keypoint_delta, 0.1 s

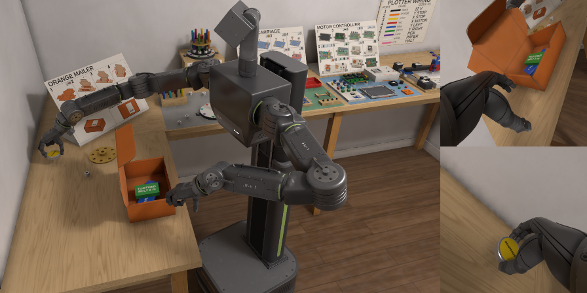R -667 872 1187, -6 100 -3, -96 -7 -28, 46, tips 13 8 105, 20 66 106, 5 65 106, -8 34 51, -18 33 46. L -111 813 834, -13 99 4, 95 14 -29, 68, tips 13 1 105, 20 -80 105, 5 -79 105, -9 -33 56, -18 -33 50. Base. Camera 1769, 0 57 82, 100 -1 0

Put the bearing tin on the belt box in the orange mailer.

R524479536495498476526500474t500515498i499494499m500492498r500500498l500500498 L500500500505500499496499502t500500500i500500500m500500500r500500500l500500500 B500500500
